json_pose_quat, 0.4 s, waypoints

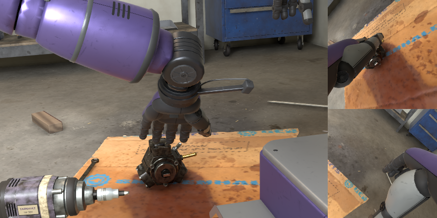R 878 -142 457, 0 0 -100, 100 0 0, 168, tips 26 -19 216, 37 183 218, 7 183 219, -22 184 213, -49 181 180. L 535 295 130, -6 8 -99, -99 8 7, 52, tips 97 -182 130, 47 -251 169, 9 -269 178, -31 -253 170, -70 -215 149. Camera -415 474 598, 95 -14 -30, -16 -98 -6
{"right": {"position": [0.878, -0.142, 0.457], "rotation": [0.001, -0.707, -0.707, 0.001], "gripper": 0.168, "thumb": [0.026, -0.019, 0.216], "index": [0.037, 0.183, 0.218], "middle": [0.007, 0.183, 0.219], "ring": [-0.022, 0.184, 0.213], "little": [-0.049, 0.181, 0.180]}, "left": {"position": [0.535, 0.295, 0.130], "rotation": [0.004, -0.675, 0.736, 0.052], "gripper": 0.052, "thumb": [0.097, -0.182, 0.130], "index": [0.047, -0.251, 0.169], "middle": [0.009, -0.269, 0.178], "ring": [-0.031, -0.253, 0.170], "little": [-0.070, -0.215, 0.149]}}

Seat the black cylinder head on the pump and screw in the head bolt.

{"right": {"thumb": [0.026, -0.018, 0.216], "index": [0.037, 0.182, 0.218]}, "left": {"position": [0.542, 0.310, 0.128], "rotation": [-0.003, -0.675, 0.736, 0.059], "gripper": 0.050, "thumb": [0.097, -0.181, 0.131], "middle": [0.009, -0.266, 0.182], "little": [-0.070, -0.214, 0.149]}}
